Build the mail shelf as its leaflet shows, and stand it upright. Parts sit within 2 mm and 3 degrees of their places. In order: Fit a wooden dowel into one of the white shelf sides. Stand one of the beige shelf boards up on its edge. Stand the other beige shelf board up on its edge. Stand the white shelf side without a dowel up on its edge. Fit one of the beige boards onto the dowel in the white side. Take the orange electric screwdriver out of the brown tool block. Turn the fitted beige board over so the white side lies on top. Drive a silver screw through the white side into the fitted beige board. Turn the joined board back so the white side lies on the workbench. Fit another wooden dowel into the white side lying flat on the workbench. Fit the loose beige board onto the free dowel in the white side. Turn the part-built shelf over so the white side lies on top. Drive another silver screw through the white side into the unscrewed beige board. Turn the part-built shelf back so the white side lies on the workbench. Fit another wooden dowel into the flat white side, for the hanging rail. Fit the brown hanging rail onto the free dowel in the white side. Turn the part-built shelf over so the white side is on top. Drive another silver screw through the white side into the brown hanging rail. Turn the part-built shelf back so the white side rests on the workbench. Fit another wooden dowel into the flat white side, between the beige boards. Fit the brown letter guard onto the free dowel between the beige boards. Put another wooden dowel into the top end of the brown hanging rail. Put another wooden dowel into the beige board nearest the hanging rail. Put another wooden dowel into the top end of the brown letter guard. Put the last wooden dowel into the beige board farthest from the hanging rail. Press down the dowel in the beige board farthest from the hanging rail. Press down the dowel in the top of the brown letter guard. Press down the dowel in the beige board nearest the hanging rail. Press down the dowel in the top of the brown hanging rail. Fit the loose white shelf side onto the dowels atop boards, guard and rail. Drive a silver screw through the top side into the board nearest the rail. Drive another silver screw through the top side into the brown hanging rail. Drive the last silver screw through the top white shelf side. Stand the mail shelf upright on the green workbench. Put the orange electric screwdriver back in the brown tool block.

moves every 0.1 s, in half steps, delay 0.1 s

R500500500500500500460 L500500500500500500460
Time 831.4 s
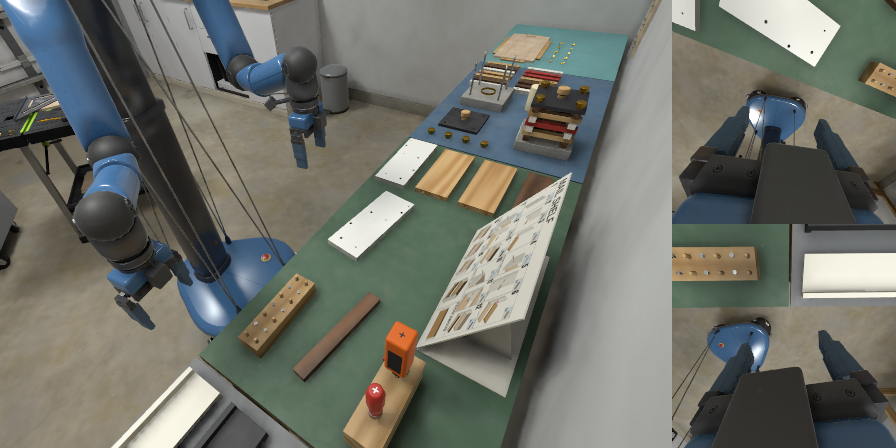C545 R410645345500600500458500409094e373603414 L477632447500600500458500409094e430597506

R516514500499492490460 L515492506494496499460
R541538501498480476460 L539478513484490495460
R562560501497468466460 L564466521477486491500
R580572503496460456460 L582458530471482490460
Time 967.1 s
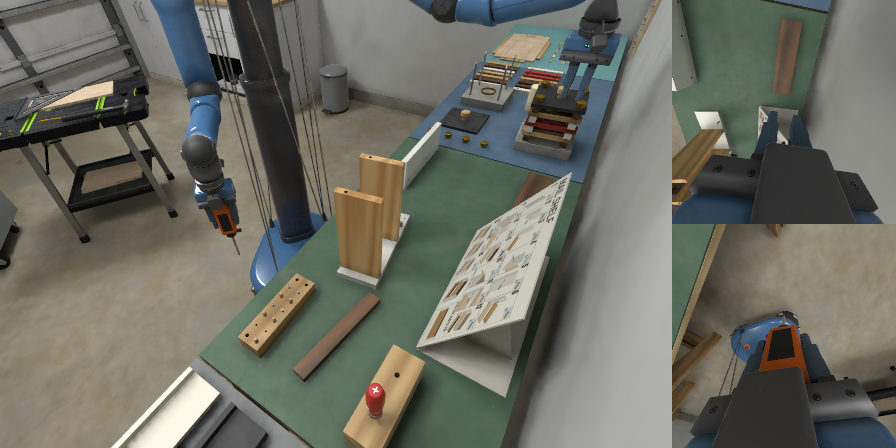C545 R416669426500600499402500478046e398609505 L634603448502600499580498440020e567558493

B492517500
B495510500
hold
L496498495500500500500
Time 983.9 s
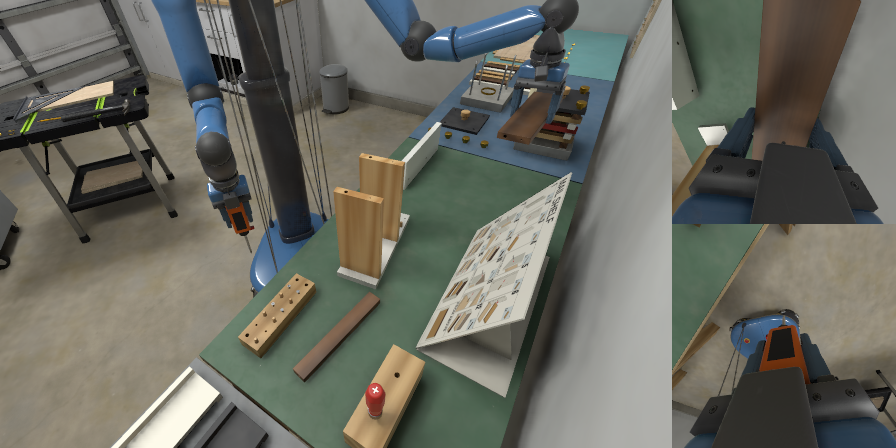C545 R426664421499600503406500467046e397609492 L620621457506600495577492436075e549583499

B524445499
B523447499
B520453500
B517462500
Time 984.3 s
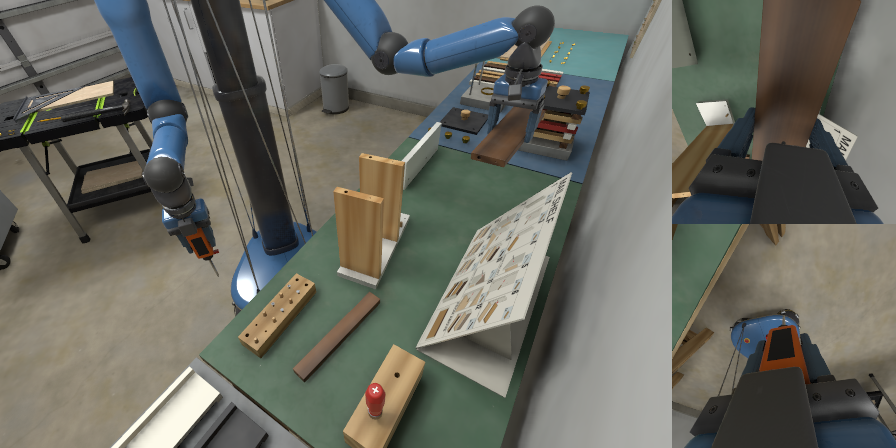C545 R405665401500600504405501467046e378609473 L598620436507600496576492436075e529583480

B513472500
B508483499
hold
hold
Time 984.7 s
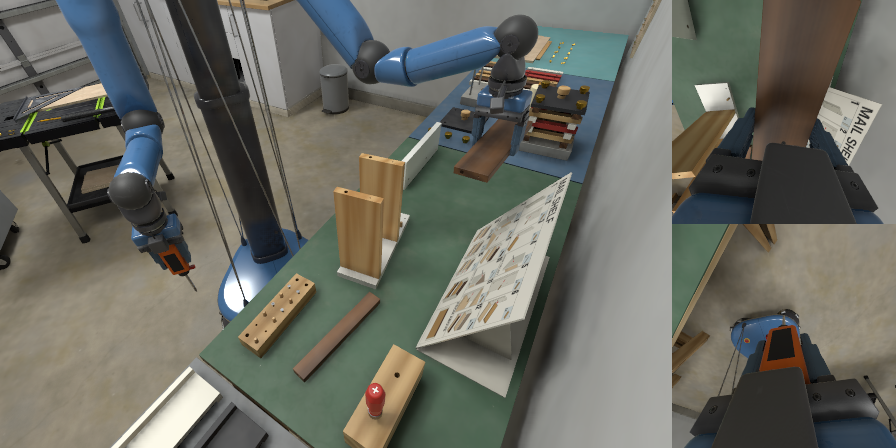C545 R391665388500600504405501468046e367609463 L585620423507600496576492436075e519583470

hold
hold
hold
hold
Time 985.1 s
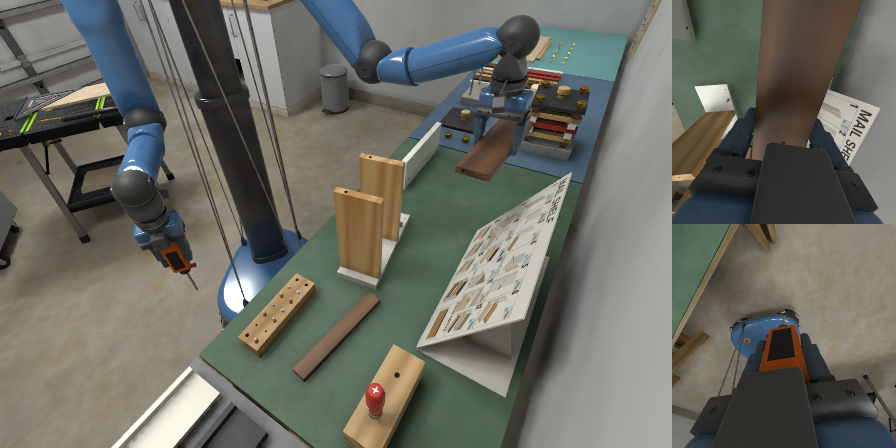C545 R393665390499600503405500468046e367609463 L587620425506600495576492436075e519583470

hold
hold
hold
hold
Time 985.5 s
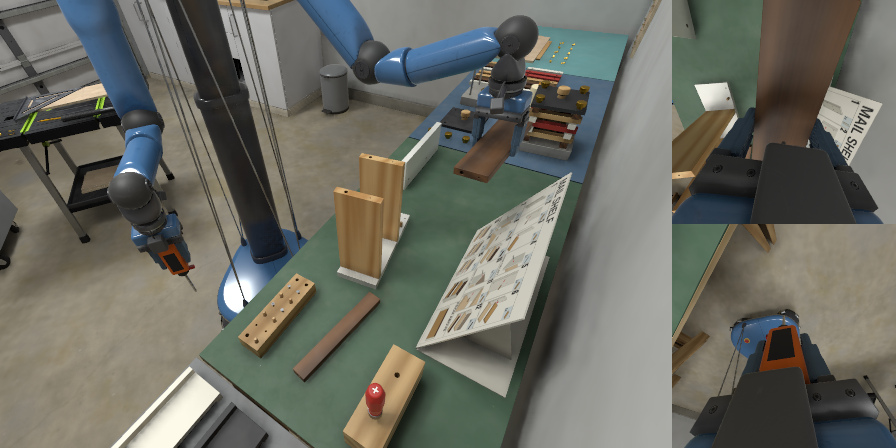C545 R392665389500600504405501468046e367609463 L586620423507600496576492436075e519583470

R526486492500496500500 L500506512510514492500
R553480477499490497500 L498516520518528481500
R573478466498486496500 L499524525527538474500
R587478463498484496500 L502528532533544471500
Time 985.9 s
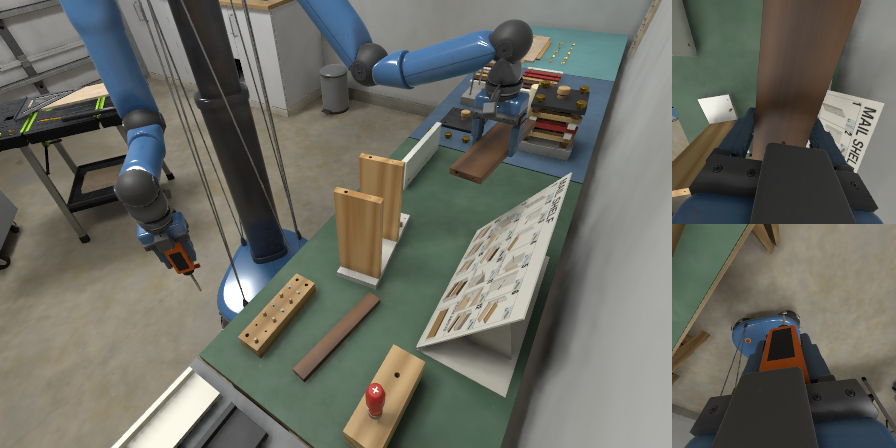C545 R398663387500600503407501464046e369609459 L586622426514599501568492428075e516586470

R594474462496484495500 L503528539536544470500
R596468463495484497500 L506528545538544471500
R592460466497484498500 L507526548540544475500
R589454466498484499500 L504522549542544476500
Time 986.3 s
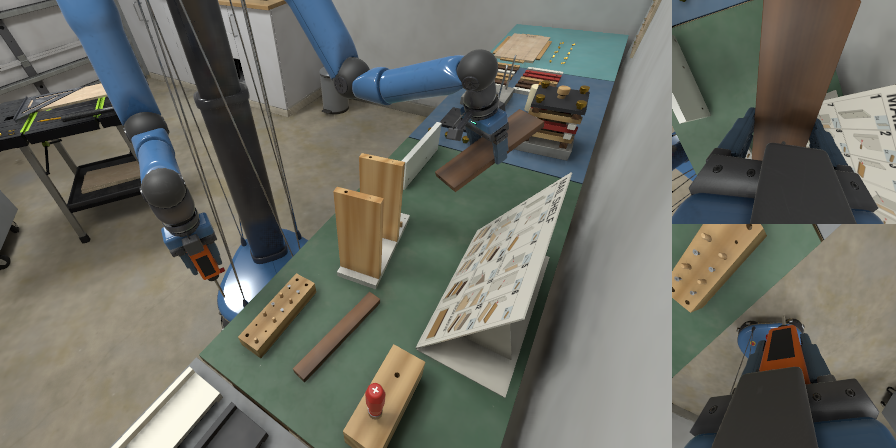C545 R418658378502600501412502453046e378606447 L587629434539590518539502408075e505594474

R585448469500484500500 L502518545541542478500
R582442471501486503500 L499516541544540480500
R579442472501486503500 L497512537546540481500
R576448473499486502500 L495510536548540482500
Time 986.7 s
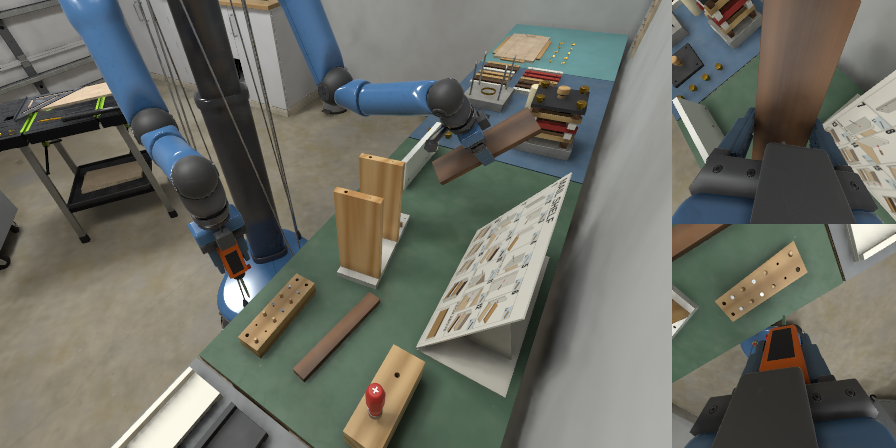C545 R438647371501600501418501443046e391599435 L588633444561573529509530405075e494601481

R563464479497488501500 L492506533549540484500
R545480487498492499500 L488506528549538487500
R523490493 L484504523549538487500
L482502519550538485500
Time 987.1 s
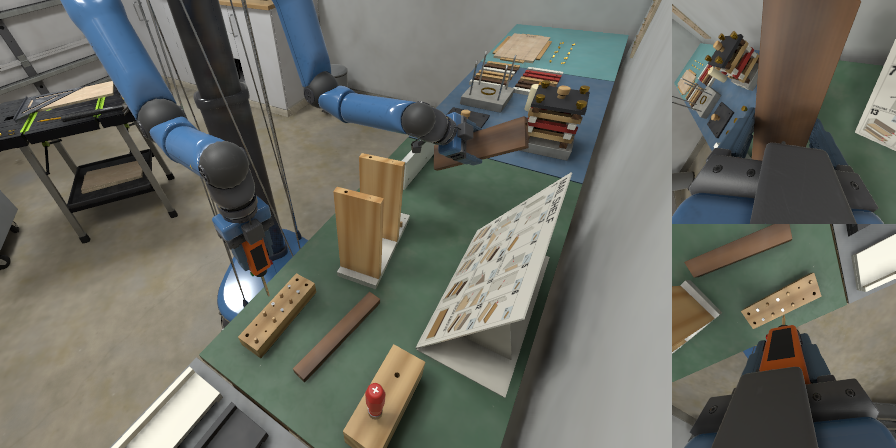C545 R451640366499600500423499436046e401591427 L587635450577556531490559420075e484606489

L479502513552536486500
L474502508553534489500
L475502504554534490500
L474504501554532490500
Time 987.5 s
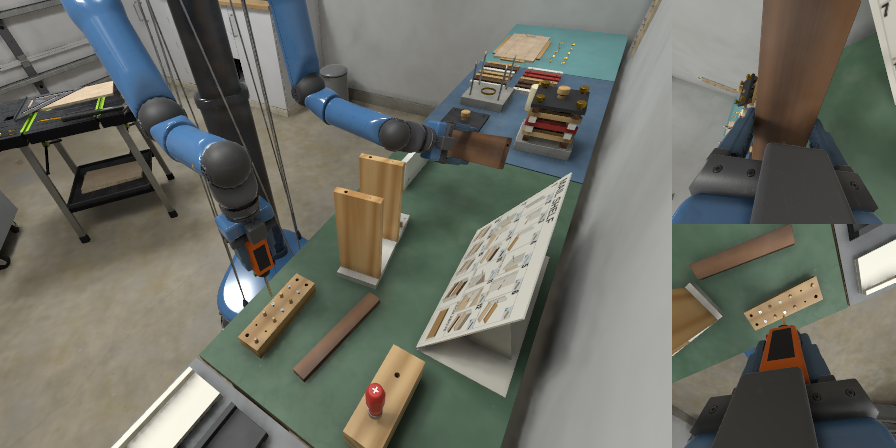C545 R453639366500600500424500436046e402590426 L582637454591534524478589461075e474609498

L470506496553532489500
L466504491553532489500
L465504489555532488500
L464504486555530488500
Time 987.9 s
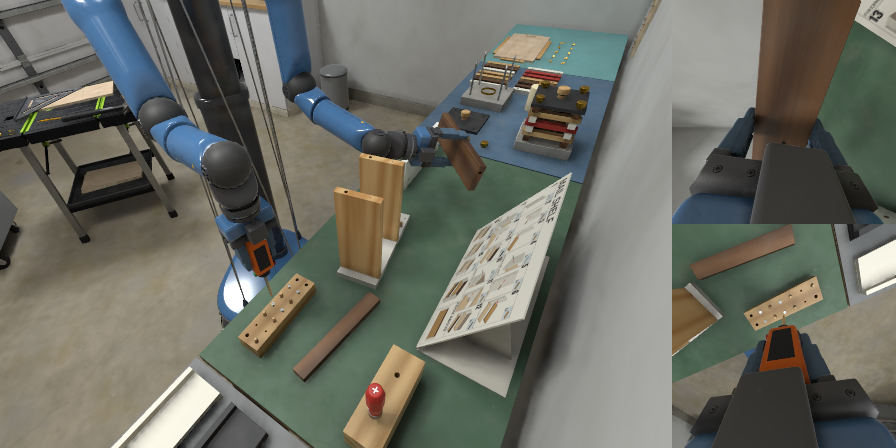C545 R453639366500600500424500436046e401590426 L576638453598519511481598507075e467609506

L459508483555530486500
L458508480555530486500
L458508480555530486500
L458508478554528483500
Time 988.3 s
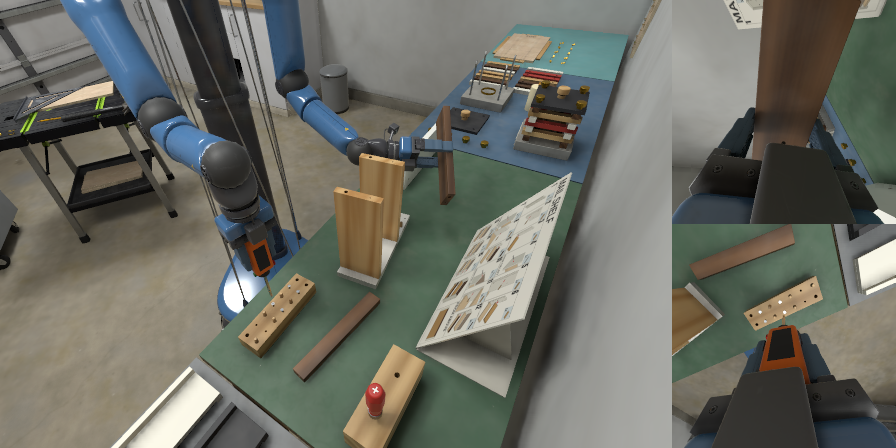C545 R453639366500600500424500436046e401590426 L568640450600509495495589546075e462609512

L454510475555528481500
L452512474553528480500
L451512473552528479500
L449512472553528477500
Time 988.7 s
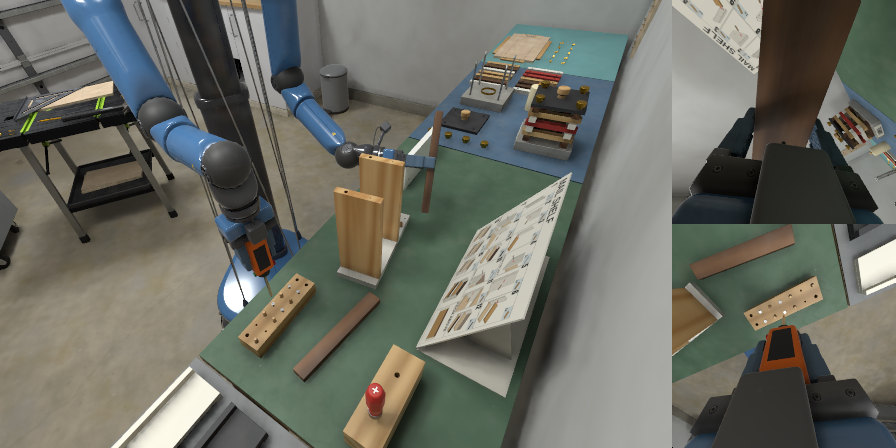C545 R453639366500600500424500436046e401590426 L557642443596502473522556580075e458608518

L448512474554528476500
L450512475549528475500
L459510479537522480500
L471506486525514485500
